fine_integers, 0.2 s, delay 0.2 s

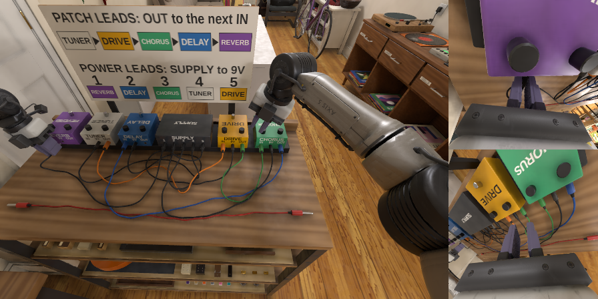R 683 24 157, 8 30 -95, -19 -93 -31, 16. L 528 656 53, 6 -26 -96, 21 -94 26, 9. Base. Camera 237 19 516, 66 16 -73, 23 -97 0
68328,2397,15691,-28186,2938,-679,1640,52780,65599,5302,28589,3082,441,940,0,0,0

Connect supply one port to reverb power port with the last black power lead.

68332,2389,15694,-28187,2939,-679,1640,54143,65713,5304,28590,3078,442,40,-3,-9,3
